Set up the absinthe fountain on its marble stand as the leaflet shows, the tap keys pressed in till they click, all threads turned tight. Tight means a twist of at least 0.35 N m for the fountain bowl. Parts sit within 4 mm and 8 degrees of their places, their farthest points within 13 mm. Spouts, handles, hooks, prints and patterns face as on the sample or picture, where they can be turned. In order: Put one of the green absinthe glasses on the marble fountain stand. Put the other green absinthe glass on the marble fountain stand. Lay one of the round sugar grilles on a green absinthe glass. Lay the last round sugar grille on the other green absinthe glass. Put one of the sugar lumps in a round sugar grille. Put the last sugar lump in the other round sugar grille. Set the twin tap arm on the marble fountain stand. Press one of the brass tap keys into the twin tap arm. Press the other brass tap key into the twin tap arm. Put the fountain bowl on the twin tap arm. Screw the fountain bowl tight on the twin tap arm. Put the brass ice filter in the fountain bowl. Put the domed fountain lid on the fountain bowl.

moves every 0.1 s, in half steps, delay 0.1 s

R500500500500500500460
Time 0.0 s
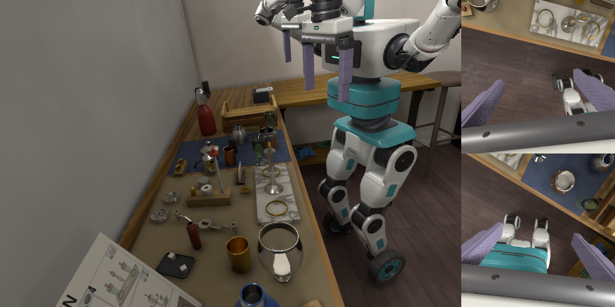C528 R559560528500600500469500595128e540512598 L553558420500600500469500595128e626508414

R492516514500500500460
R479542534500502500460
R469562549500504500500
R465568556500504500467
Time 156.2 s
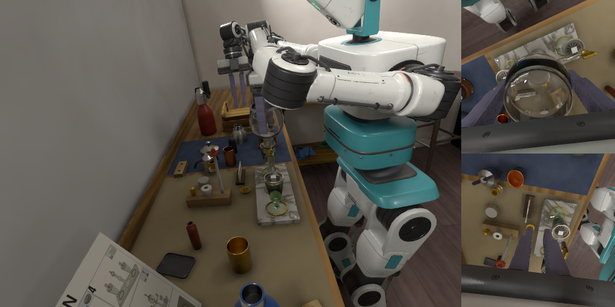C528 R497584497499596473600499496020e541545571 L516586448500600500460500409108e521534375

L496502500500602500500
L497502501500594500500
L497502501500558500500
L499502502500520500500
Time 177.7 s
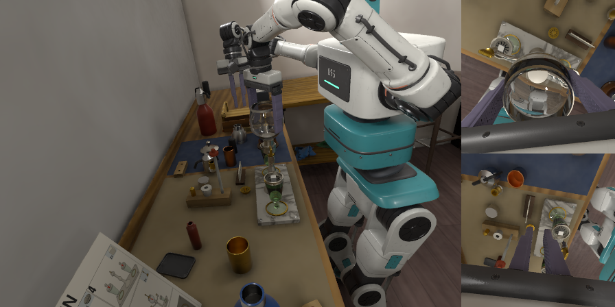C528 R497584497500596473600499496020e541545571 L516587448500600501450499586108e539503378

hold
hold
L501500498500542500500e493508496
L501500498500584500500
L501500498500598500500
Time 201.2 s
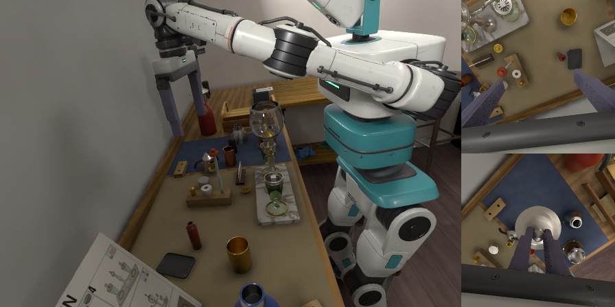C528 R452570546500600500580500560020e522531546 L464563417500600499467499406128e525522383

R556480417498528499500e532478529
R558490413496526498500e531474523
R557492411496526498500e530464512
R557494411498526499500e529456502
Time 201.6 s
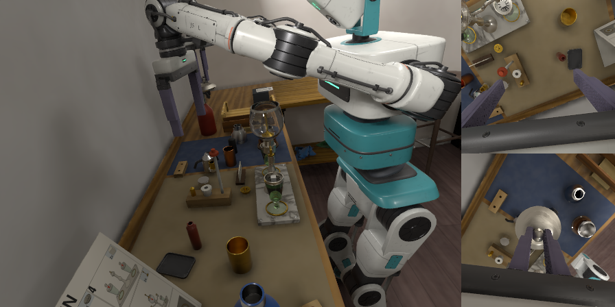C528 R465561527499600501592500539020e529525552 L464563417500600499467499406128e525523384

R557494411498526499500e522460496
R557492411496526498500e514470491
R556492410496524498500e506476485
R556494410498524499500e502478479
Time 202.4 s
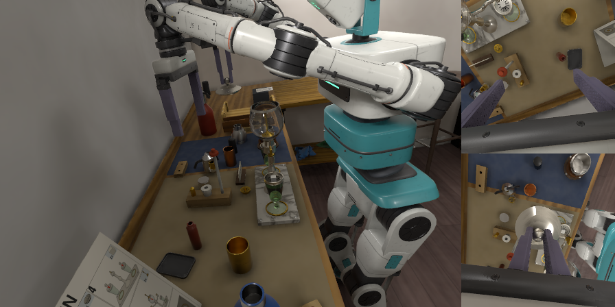C528 R490558488500600501600500500020e534510545 L464563417500600499467499406128e525523384

R556490412498526499500
R556490412498526499500
R556492412498526499500
R555492411500524500500
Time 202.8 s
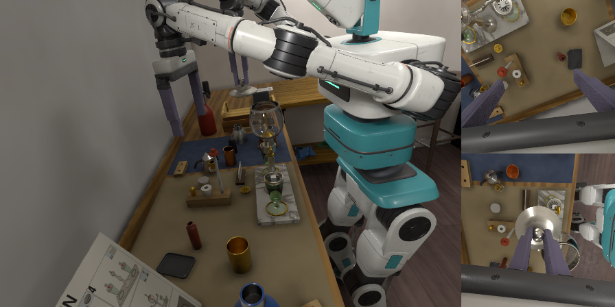C528 R503556469500600501598500480020e534503535 L464563417500600499467499405128e525523383

R553490415500524500500e514466437
R551490423498524499500e518468442
R531494455497514501500
R509498487
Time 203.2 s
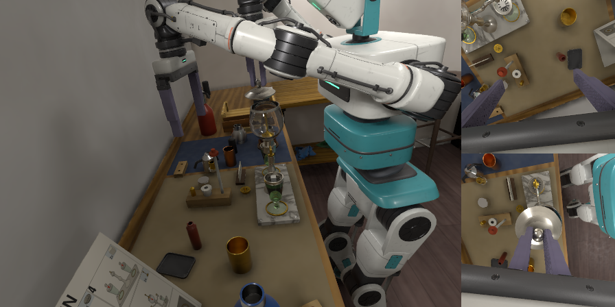C528 R515554450500600501592500461020e537496521 L464563417500600499467499405128e525523384

R497500501498500499500
R497500501
R500502500
R500516500
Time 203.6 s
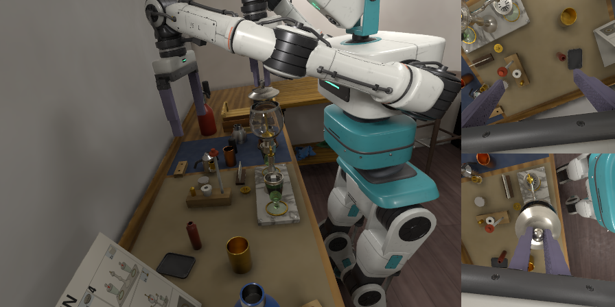C528 R516554448500600500592500460020e537495520 L464563417500600499467499406128e525523383

R498532499
R498534499
R498528499
R499520502
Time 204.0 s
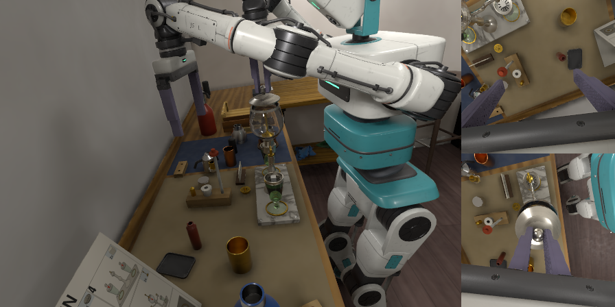C528 R516559448500600500592500460020e536497520 L464563417500600499467499406128e525523383

R500514500
R500508500
hold
hold
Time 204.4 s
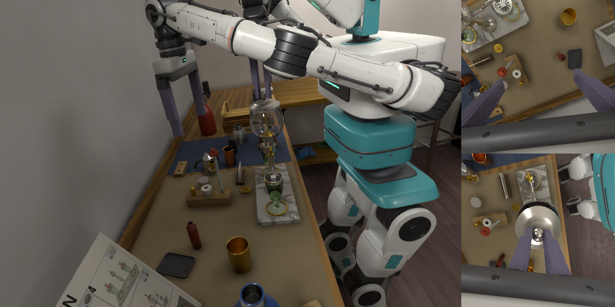C528 R516563448500600500592500460020e535498521 L464563417500600499467499405128e525523383

R500500500500500500520
hold
hold
hold
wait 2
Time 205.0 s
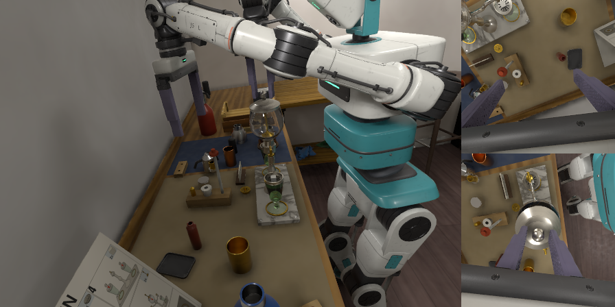C528 R516563448500600500592500460040e535498521 L464563417500600499467499405128e525523383

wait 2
R500474500
R500448504
R504442527
R505446553e527490539
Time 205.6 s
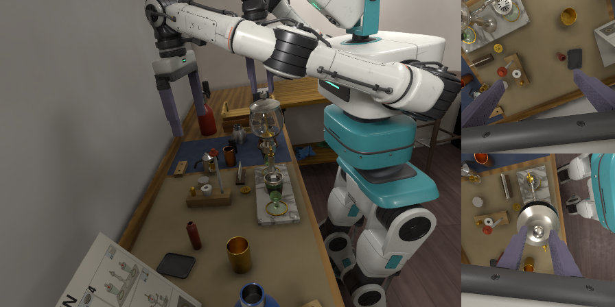C528 R516557448500600500592500460040e536497521 L464563417500600499467499405128e525523383

R507458572e529496556
R508472582500500500540e526506566
R508480586500500500540e524512570
R508482586503500499540e523516567
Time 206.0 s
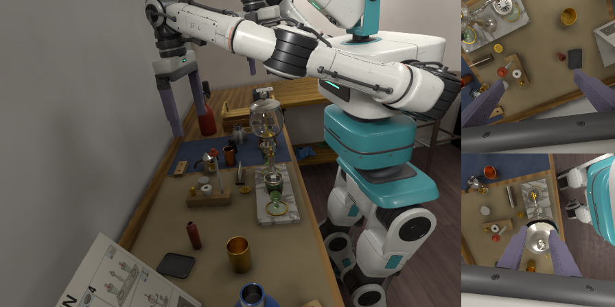C528 R517548463500600499592500460040e542496533 L464563417500600499467499406128e525523384

R507484576503500499540e522518555
R506488560501500498540e519516544
R504494534500500500540
R501498512502500501540
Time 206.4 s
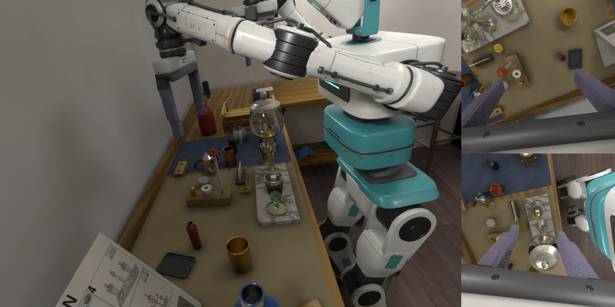C528 R519544480500600499592499460080e546500546 L464563417500600499467499406128e525523383

R500500500503500499540
R501500498501500498540
R500502500500500500531
hold
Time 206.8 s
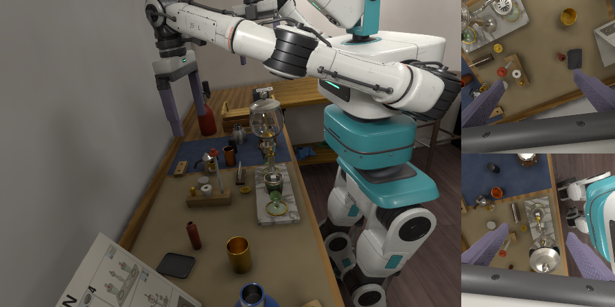C528 R519544481500600500592500460119e547500547 L464563417500600499467499405128e525523383

hold
hold
hold
hold
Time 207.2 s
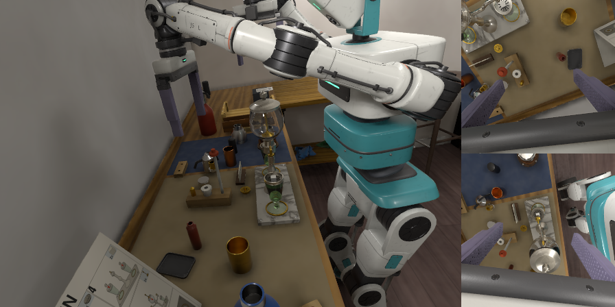C528 R519544481500600500592500460128e547500547 L464563417500600499467499405128e525523383

hold
hold
hold
hold
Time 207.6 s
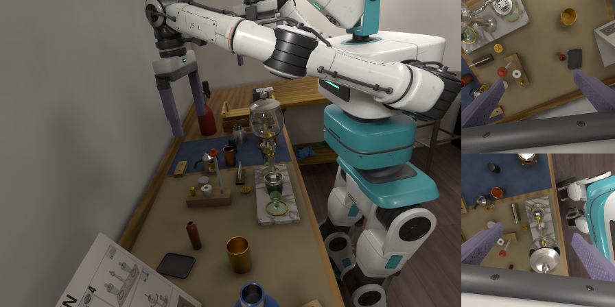C528 R519544481500600500592500460128e547500547 L464563417500600499467499405128e525523383

done
